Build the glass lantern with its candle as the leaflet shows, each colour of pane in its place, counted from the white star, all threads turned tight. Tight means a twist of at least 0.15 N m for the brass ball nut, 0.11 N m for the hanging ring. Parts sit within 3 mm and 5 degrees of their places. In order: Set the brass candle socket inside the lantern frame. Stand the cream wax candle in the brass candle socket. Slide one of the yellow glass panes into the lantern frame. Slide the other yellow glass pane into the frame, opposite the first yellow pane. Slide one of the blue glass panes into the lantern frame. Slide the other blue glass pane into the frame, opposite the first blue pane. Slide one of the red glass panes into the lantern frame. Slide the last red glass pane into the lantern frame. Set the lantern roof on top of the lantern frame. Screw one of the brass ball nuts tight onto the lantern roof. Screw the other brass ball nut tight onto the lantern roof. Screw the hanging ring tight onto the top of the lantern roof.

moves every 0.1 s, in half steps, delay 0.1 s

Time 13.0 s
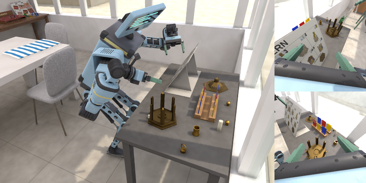C533 R515625468580550534551475417110e429661457 L560638582504557418401510502110e555657685

hold
R500496500 L500496500
R500488500e500490500 L500488500e499490498
R498476501e501480502 L500476500e497478500
R498466501e501470502 L500466500e496468501
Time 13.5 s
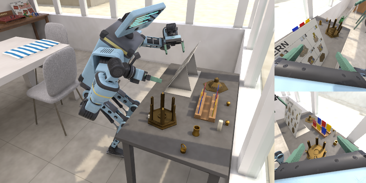C533 R515622468580550534550475417110e429659457 L560636582504557418401510502110e555655685

R500458500e500462500 L498458501e496460498
R500448500499500498500e499452498 L498448501e497452497
R499442498e499444496 L500440500499500498500e499446496
R499448498e500450497 L499448498e499450498
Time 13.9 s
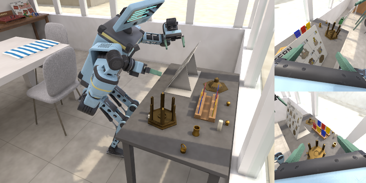C533 R515613468580549534550474418110e429652457 L560626582504557418401510502110e555648684

R500458500e500458500 L499458498e497458500
R500460500e498460501 L500460500e494460500
R500456500e497456500 L500456500e494456500
R498458501e497458503 L498458501e494454502
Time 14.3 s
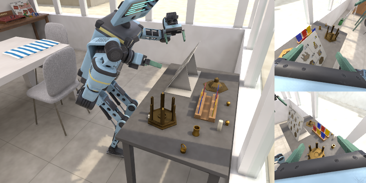C533 R515601468580549534550474418110e429639456 L560615582504556418401511502110e554635684

R498458501e497460503 L498458501502500499500e494454502
R500454500e497456503 L500454500e493452501
R500452500e496454501 L500454500e491450502
R499456498500500497500e494456502 L500456500e488452505
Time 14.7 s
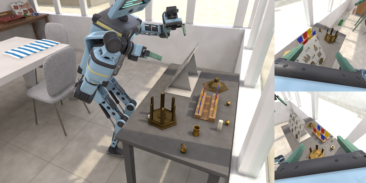C533 R515592468580549534550474418110e428629456 L560605582505557418401511502110e552625684

R497458500e493458504 L500456500e488452505
R498458501e494456502 L500456500499500498500e485452504
R500458500e494452502 L500458500e484454506
R500456500e493450504 L498456501e483450504
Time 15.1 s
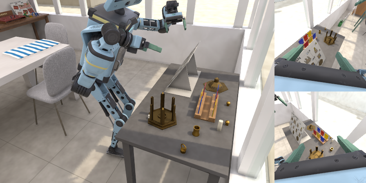C533 R514584469581548534550474418110e427622457 L560597582505556418401512502110e550617685

R500458500e491450505 L498458501e480450504
R500462500e488450505 L500462500e478450505
R502470499500500503500e487454506 L503470500501500502500e475454505
R502480499e487460506 L503482500e474462506
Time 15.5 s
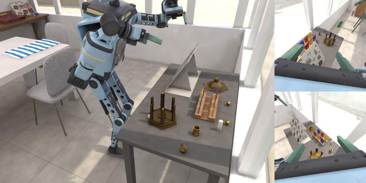C533 R514575469581548534550474418110e425611458 L559588582505556418401512502110e546606686

R504492499e488476505 L504494499500500503500e480478504
R504504499501500502500 L504506499
L502506499
R500496500
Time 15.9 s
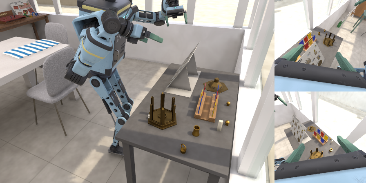C533 R515575468580550534551475418110e423606459 L560588582503557418400509502110e542602687

hold
hold
B502500500
B512497501
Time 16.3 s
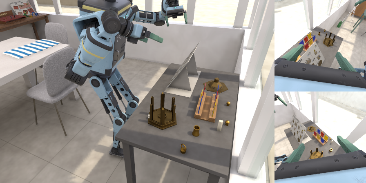C533 R515574468580549534551475418110e423606459 L560588582504557418401510502110e542602687

B527494502
L509502495501500502500 B541490503
B550488504
R509504495501500502500 B551488504
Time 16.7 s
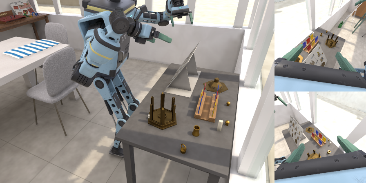C533 R527574463580549534551475418110e433606454 L571587577504557418401510502110e551602682

B544490504
R493494504 B531493502
B515497501
hold
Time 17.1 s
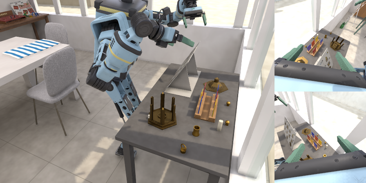C533 R546574454579550536552476418110e452606444 L589588568505557418400509501110e568602674

hold
hold
hold
hold
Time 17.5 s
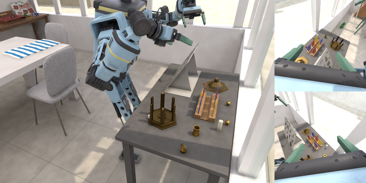C533 R544574455579550535552475418110e452606444 L587587569505557418400510501110e567602674

hold
hold
R498500501 L498500501
R502502499
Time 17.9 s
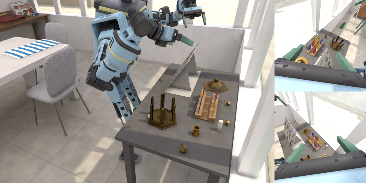C533 R544574455579550535552475418110e452606444 L587587569505557418400510501110e567602674

R506508495503502503500
R511516491504504505500
R518526488506504508500e511508501
R524536483510506510500e518514503
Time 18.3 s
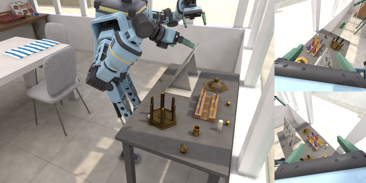C533 R546576454579551535551478417110e452606444 L587588569505557418400510501110e567602674

R532546479512510511500e518514503
R536558478513510515500e519514505
R540572480512510518500e522516505
R543580480512512521500e525516505
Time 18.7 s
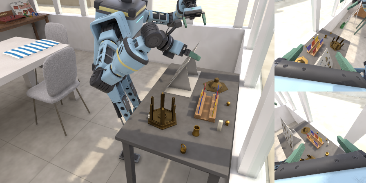C533 R554589449575556535547493412110e457609445 L587587569505557418400510501110e567601674

R546594483513514525500e529520507
R547598485512514527500e532518507
R545608489510514528500e535518508
R542616494507514531500e536518509
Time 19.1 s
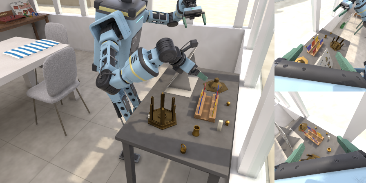C533 R563608446567566534539508408110e462612446 L587588569505557418400510501110e567602674

R538620500504514533500e539516512
R535620502501514533500e540512511
R529620507499512534500e540512511
R523620509497510534500e541512513
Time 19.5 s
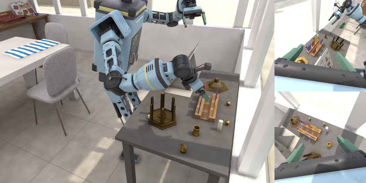C533 R571637447550581530525520405110e473617449 L587588569505557418400510501110e567602674

R516610507493510532500e540508514
R511604507488510530500e539504512
R504596505487508529500e536504512
R501586502486506527500e536502512
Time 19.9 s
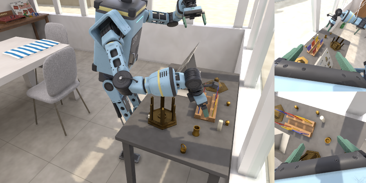C533 R574657448534591523516518403110e480618451 L587588569505557418400510501110e567601674

R499574498485506525500e534500511
R496566495482504522500e530500512
R493556495484504518500e526500510
R495542494484502515500e522498508
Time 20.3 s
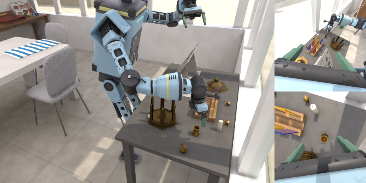C533 R573673448517598511510509401110e487618454 L587588569505557418400510501110e567602674

R494534492487502513500e519498508
R495526494490502510500e515500506
R496516493492502506500e511498504
R497514497494500505500
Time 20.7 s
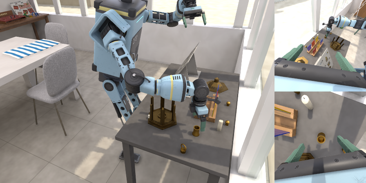C533 R572681446508600502507501400110e492618456 L587588569505557418400510501110e567602674

hold
hold
hold
hold
R497506500500500500460
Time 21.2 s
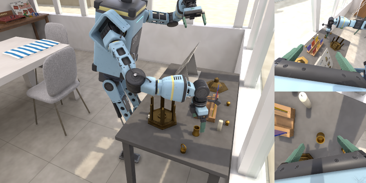C533 R572681446507600500508500400110e492618456 L587588569505557418400510501110e567602674

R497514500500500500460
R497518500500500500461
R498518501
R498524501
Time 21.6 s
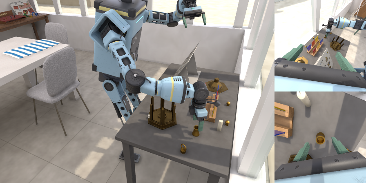C533 R572684446507600500508500400065e492619456 L587588569505557418400510501110e567602674

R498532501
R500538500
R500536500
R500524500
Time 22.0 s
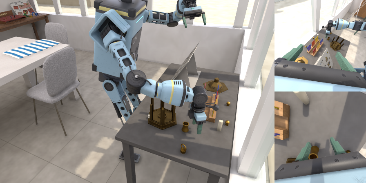C533 R571692446507600500508500400065e493622459 L587588569505557418400510501110e567602674

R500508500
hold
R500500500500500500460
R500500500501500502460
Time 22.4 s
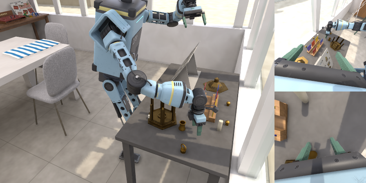C533 R571693446507600500508500400055e493622459 L587588569505557418400510501110e567602674

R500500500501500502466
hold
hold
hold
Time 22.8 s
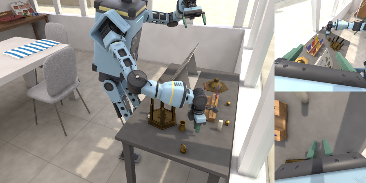C533 R571693446506600501508500400021e494622459 L587588569505557418400510501110e567602674

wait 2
R500488500500490500540
R500476500500480500540
R500466500499472498537
R498462501500466500500
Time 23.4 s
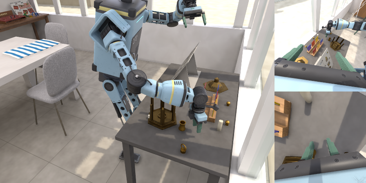C533 R571688446507600501520500402057e493620457 L587588569505557418400510501110e567602674

R500460500500462500500
R500458500500462500500
R498462501500462500500
R494464499500464500500
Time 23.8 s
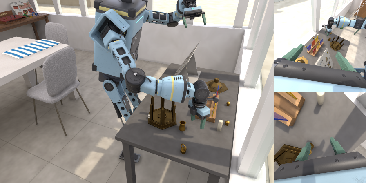C533 R571680446506600503547500412065e492616455 L587588569505557418400510501110e567602674

R487470497501464502500
R482476494501462502500
R475486492500462500500
R470490491500464500500
